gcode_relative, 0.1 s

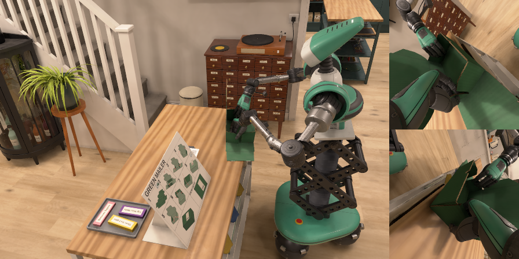R 498 -121 832, 47 -1 -88, -13 99 -8, 4, tips 16 42 122, 21 60 124, 4 61 125, -13 61 121, -27 60 109. L 473 125 851, 38 11 -92, -13 99 6, 3, tips 15 -36 124, 21 -54 124, 1 -55 125, -13 -55 121, -27 -56 108. Base. Camera 248 1603 1884, 25 -80 -55, -96 -26 -6

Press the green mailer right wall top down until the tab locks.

T1 G91 G1 X0.0 Y0.0 Z0.0 A0.0 B0.0 C0.0 S0.0
T1 M100 (ring) 0.0 -1.0 -0.5
T2 G91 G1 X-8.2 Y0.1 Z0.8 A-0.1 B0.4 C1.0 S22.5
T2 M100 (thumb) -0.2 6.3 0.2
T2 M100 (index) 0.0 -6.8 0.5
T2 M100 (middle) 0.5 -7.2 0.6
T2 M100 (ring) -0.1 -4.3 0.0
T2 M100 (little) -0.5 -5.0 0.5
